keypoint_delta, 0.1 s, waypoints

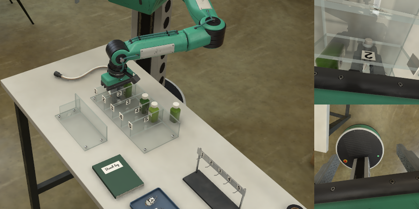R -321 986 1853, 0 100 0, -88 0 47, 110. L -74 1161 1405, -1 100 0, -80 0 -60, 12. Base. Camera 1183, 4 64 77, 100 -7 0

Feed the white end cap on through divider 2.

R500500501499500500499500500 L500500501509500505490500492 B500500500
